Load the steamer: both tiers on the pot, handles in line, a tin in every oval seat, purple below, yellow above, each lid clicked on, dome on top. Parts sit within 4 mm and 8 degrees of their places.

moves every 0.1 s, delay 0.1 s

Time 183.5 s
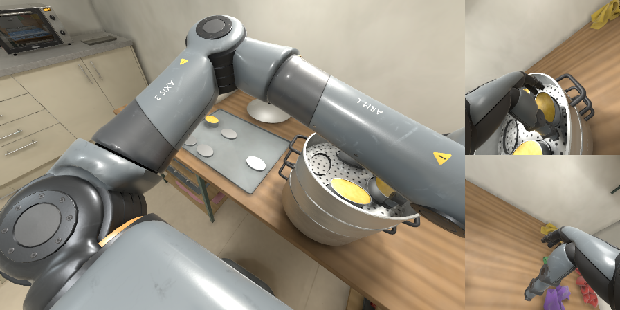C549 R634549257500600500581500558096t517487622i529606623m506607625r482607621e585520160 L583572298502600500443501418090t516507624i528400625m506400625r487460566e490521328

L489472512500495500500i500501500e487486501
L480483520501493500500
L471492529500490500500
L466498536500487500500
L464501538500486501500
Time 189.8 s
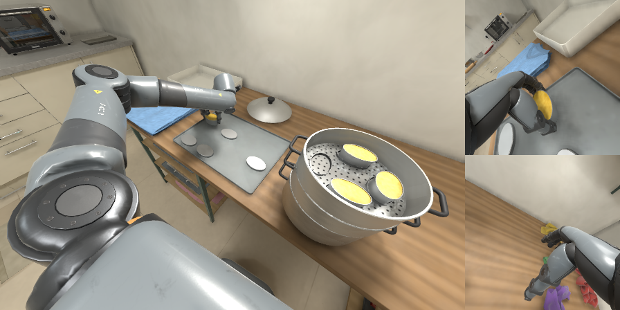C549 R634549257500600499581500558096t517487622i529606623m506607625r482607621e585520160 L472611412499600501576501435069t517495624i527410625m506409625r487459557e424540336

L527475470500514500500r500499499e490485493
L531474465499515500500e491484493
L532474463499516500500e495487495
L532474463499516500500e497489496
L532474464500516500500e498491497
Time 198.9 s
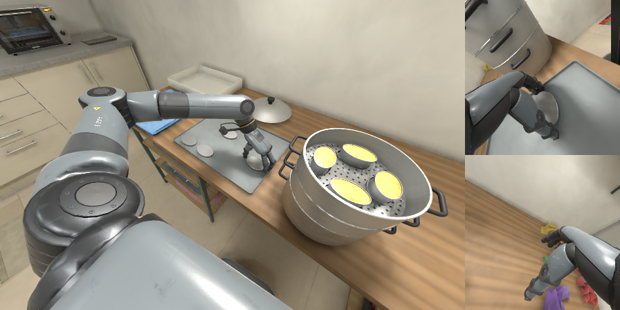C549 R635549257500600500581500558096t517487622i529606623m506607625r482607621e585520160 L519621350501600500422501563087t517506623i528402625m506402624r487460567e422553336

hold
L500502499499500500500
Lt500497500i500502499m500503500
L500502500499500500500t500491500i499507500m500505500
Lt500488500i499510500
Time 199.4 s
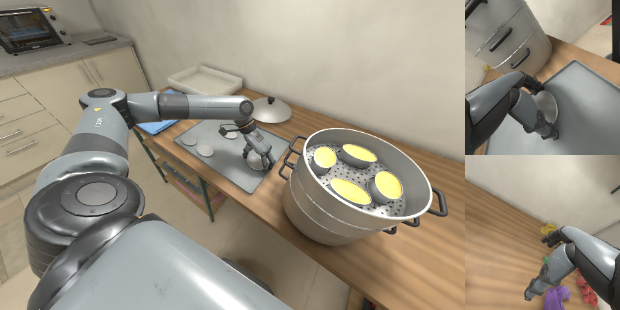C549 R634549257500600500581500558096t517487622i529606623m506607625r482607621e585520160 L519621350502600499422502563087t517506623i528402625m506402624r487460567e422553336

L500502499500500500500t500492501i499505500m500505500
Lt500497501i500499500m500505500
Lt500495501i500501500m500501500
Lt500490501i500504500m500502500r500500499
Lt500485501i500506500m500503500r500500497
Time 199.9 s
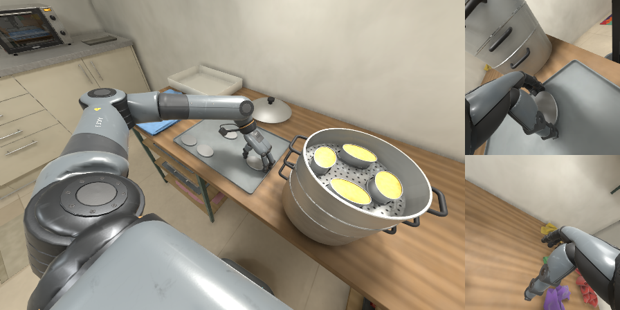C549 R634549257500600500581500558096t517487622i529606623m506607625r482607621e585520161 L519621350502600499422502563081t517505623i528407625m506407624r487460566e422553336

hold
Li500504501m500504501r500500497
Lr500500497
hold
Lt501487501i500506500m500505500r500500497
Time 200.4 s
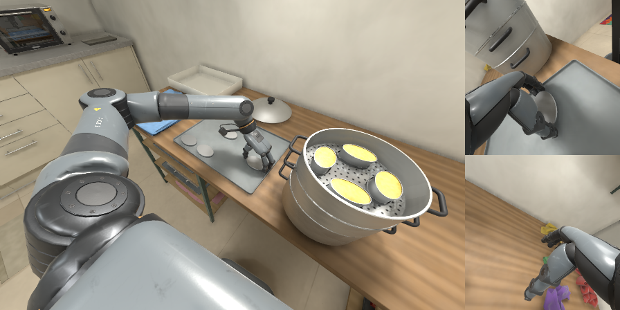C549 R635549257500600500581500558096t517487622i529606623m506607625r482607621e585520161 L519621350502600499422502563079t516503623i528407625m506407624r487460563e422553336

L501501499
L501493499r500500497
L501481499
L501466499
L501456498r500499498e498481499
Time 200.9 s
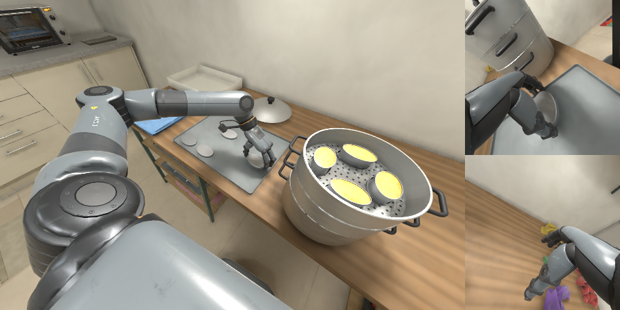C549 R634549257500600500581500558096t517487622i529606623m506607625r482607621e585520160 L519613350502600499422502563078t516502623i528407624m506407625r487460558e421550335

L503450498e499478499
L504449498
L504448498t502487501r500498499
L503448498
L503449498
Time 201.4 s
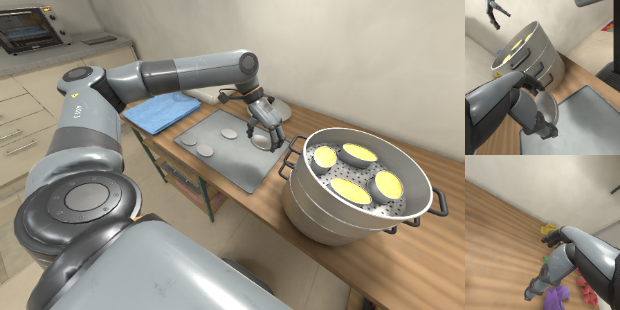C549 R634549257500600500581500558096t517487622i529606623m506607625r482607621e585520160 L521585349502600499422502563078t517502623i528407624m506407625r486457556e421540335

L505450497e507483501
L509457496
L515465493
L527475488500499500500
L539483483500498500500
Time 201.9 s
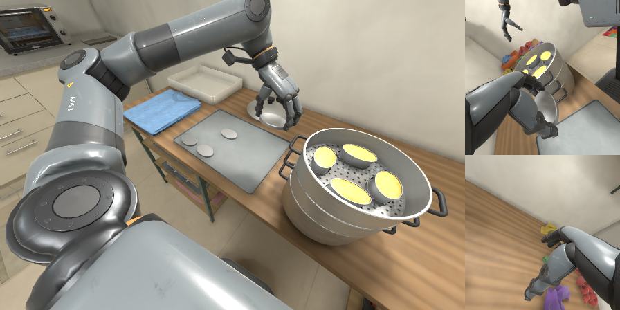C549 R634549257500600500581500558096t517487622i529606623m506607625r482607621e585520160 L527565346502600499422503563078t517502623i528407624m506407625r486457556e426535336

L545490480e534495509
L547495478500499500500e536494507
L547497478e540496506
L547499478500499499500e540497504
L547500479500498499500e540497501
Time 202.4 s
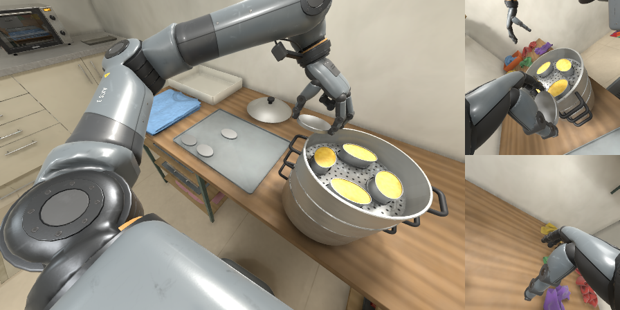C549 R634549257500600500581500558096t517487622i529606623m506607625r482607621e585520160 L551560335501600498421502561078t517502623i528407624m506407625r486457556e445532341

L546500479t500488501e541496498
L545500479501499499500
L542500481501499499500
L533500485500499499500
L522500490500499499500
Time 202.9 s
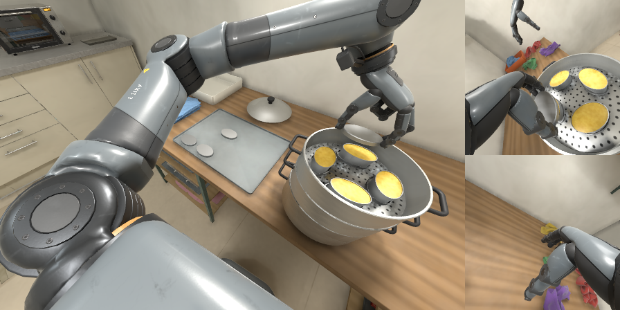C549 R634549257500600500581500558096t517487622i529606623m506607625r482607621e585520161 L575560324501600499419502559078t517502623i528407624m506407625r486457556e468530339

L511500496
hold
hold
hold
hold
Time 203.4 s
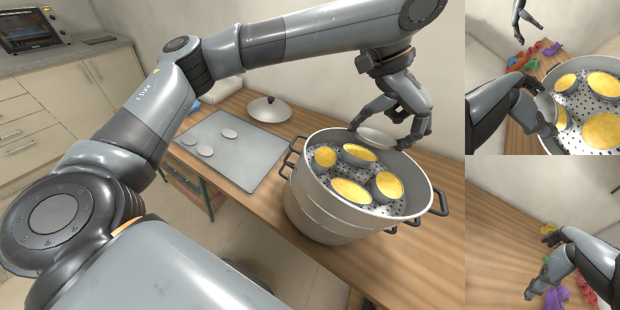C549 R634549257500600500581500558096t517487622i529606623m506607625r482607621e585520160 L580560322502600499419502559078t517502623i528407624m506407625r486457556e474530338

hold
L499507500500499499500
L498514501e494504503
L497518501499499500500e494505503
L498518501499499500500e495505502
L499518500500499500500e496507502
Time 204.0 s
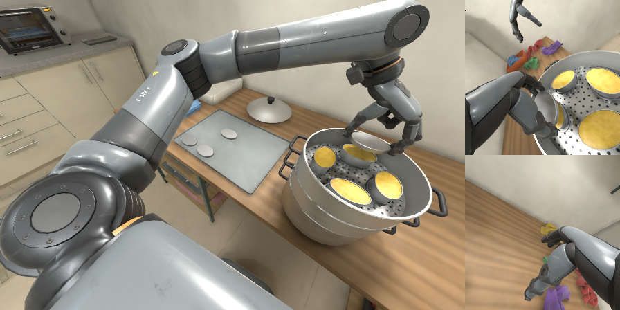C549 R634549257500600500581500558096t517487622i529606623m506607625r482607621e585520160 L579566322503600498418503557078t517502623i528407624m506407625r486457556e471532339

L500515500
L500511500
L499508500t500491501i500505501m500504500
Lt500497500i500502500m500501500
L500501500t500501500i500499500m500499500
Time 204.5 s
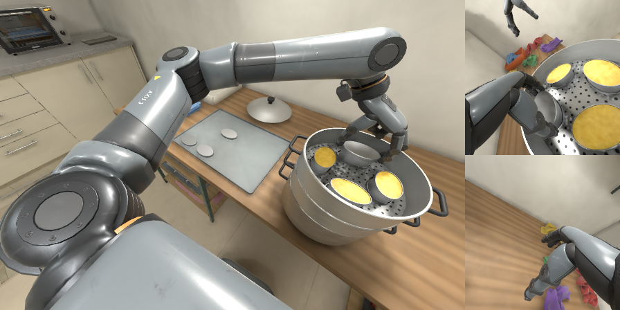C549 R634549257500600500581500558096t517487622i529606623m506607625r482607621e585520160 L579573322503600498418503557079t517502623i528407624m506406625r486457556e470535340

Lt500501500i500499500m500499500
Lt500502500i500498500m500498500
Lt500502500i500498500m500498500
Lt500504500i501494500m500495500r500501502
Lt500502500i500495500m500496500r500501505
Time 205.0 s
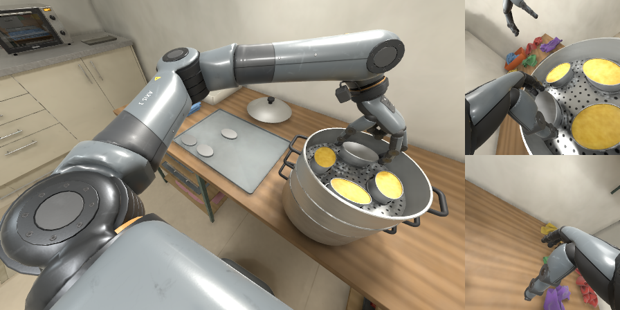C549 R634549257500600500581500558096t517487622i529606623m506607625r482607621e585520160 L579573322503600498418503557084t516505623i528405624m506404625r486457556e471535340

Li500497500r500501505
Lt501499501r500501505
Lr500501505
Lr500501505
Lt500499500i500501500r500501504
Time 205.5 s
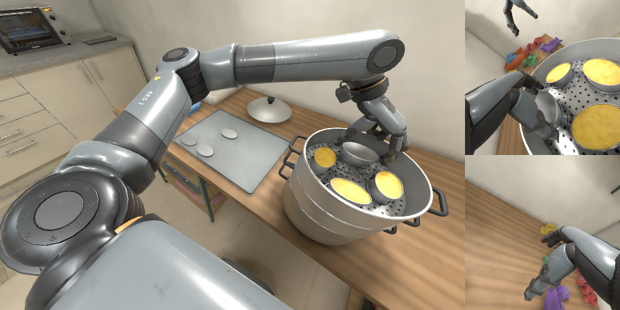C549 R634549257500600500581500558096t517487622i529606623m506607625r482607621e585520160 L579573322503600498418503557090t517507623i528400624m506400625r487459563e471535340

hold
hold
L500494500
L500489500t500497500i500504500m500503500
L500489499t500491500i499510500m500508500
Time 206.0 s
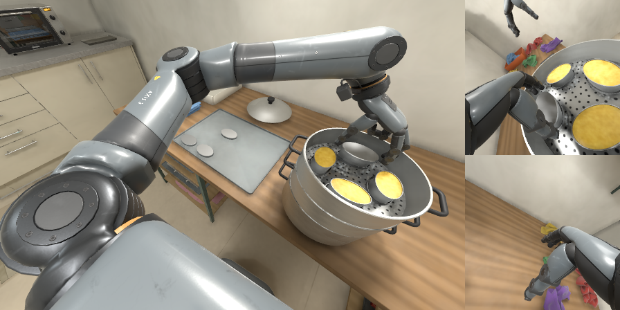C549 R634549257500600500581500558096t517487622i529606623m506607625r482607621e585520160 L579571322503600498418503557088t517506623i528401624m506401625r487460567e471534339

L500492499t500488500i499513500m500512500
L501494500t500488500i499513500m500512500
L501496500t500488500i499506500m500512500
L501498500t500495500i499506500m500505500
L501499500500500501500t500496500m500505500
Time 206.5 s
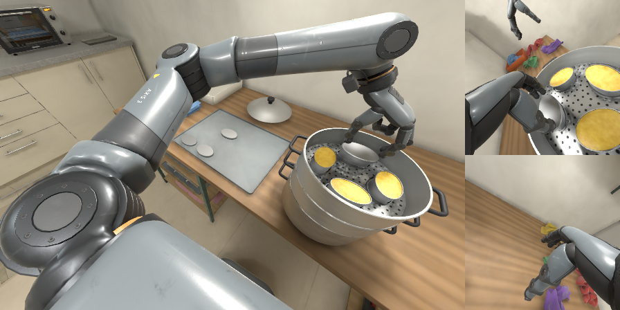C549 R634549257500600500581500558096t517487622i529606623m506607625r482607621e585520160 L579568322503600498418503557055t517489624i527417624m506417625r487460567e471533339

Lt500501500i500501500m500501500
Lt500496500i500502500m500503500r500500499
L500502500t500499500r500500501
Lt500498500r500500499
L500503500t500495499i500504500m500504499r500500499
